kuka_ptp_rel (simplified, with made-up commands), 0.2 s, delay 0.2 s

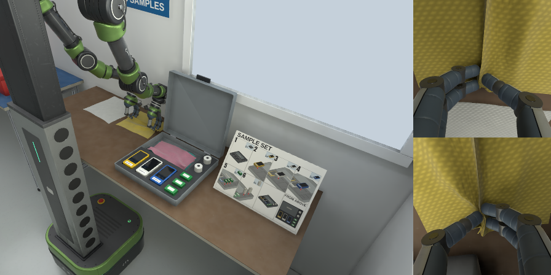R joints -15 18 47 11 -102 16, 446 -100 15, 2 0 -100, 100 -4 2, 0, tips 0 -7 143, 12 7 144, -12 11 145. L joints -17 20 44 9 -102 13, 450 91 16, 1 -1 -100, -100 4 -2, 1, tips 0 8 143, 12 -11 145, -12 -10 145. Torso joints 823. Base. Camera -579 -1056 982, 70 40 -59, 55 -83 9

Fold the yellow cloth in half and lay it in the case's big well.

R: SET_middle({middle_x 0.0, middle_y -1.4, middle_z -0.3})
L: GRIP(0.0)
